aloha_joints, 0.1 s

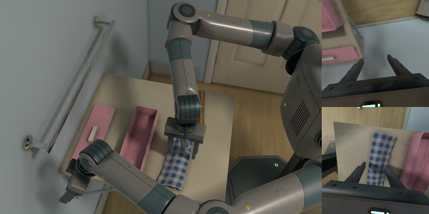R joints 102 10 -102 106 -81 78 21, 502 51 49, 0 0 -100, 96 -29 0, 74. L joints 92 27 -89 65 79 -67 27, 873 188 93, 46 -12 -88, 24 97 0, 92. Torso joints 580. Base. Camera 616 648 1057, -3 -62 -78, -100 3 2
[1.607, 0.465, -1.555, 1.141, 1.371, -1.167, 0.471, 0.72, 1.782, 0.169, -1.777, 1.854, -1.418, 1.356, 0.371, 0.58, 0.580, 0.000, 0.000, 0.000]

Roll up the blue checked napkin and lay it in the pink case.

[1.603, 0.466, -1.557, 1.142, 1.367, -1.161, 0.472, 0.72, 1.739, 0.166, -1.815, 1.859, -1.472, 1.322, 0.384, 0.58, 0.584, 0.000, 0.000, 0.000]
